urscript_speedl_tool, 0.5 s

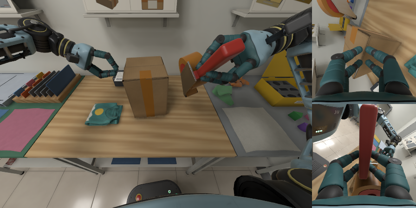R 119 134 226, -92 33 -22, -39 -63 68, 15, tips 19 -14 130, 19 18 130, -19 15 131, -19 -16 131. L -168 225 379, 83 55 9, -49 79 -37, 5, tips 19 11 131, 19 -11 131, -19 -11 132, -19 11 131. Base. Head -9 49. Camera 513, 0 75 66, 100 0 0

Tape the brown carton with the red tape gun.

speedl(in_tool([-0.112, -0.046, -0.052, 0.41, -0.23, -0.24]), a=5) # right
rq_move(255) # right
set_thumb([0.000, 0.000, 0.000]) # right
set_index([0.000, 0.000, 0.000]) # right
set_middle([0.000, 0.000, 0.000]) # right
set_ring([0.000, 0.000, 0.000]) # right
speedl(in_tool([-0.011, 0.027, 0.005, 0.17, 0.13, -0.36]), a=5) # left
rq_move(243) # left
set_thumb([0.000, 0.000, 0.000]) # left
set_index([0.000, 0.000, 0.000]) # left
set_middle([0.000, 0.000, 0.000]) # left
set_ring([0.000, 0.000, 0.000]) # left
set_base([0.000, 0.000, 0.000])
set_head([0.00, 0.00])
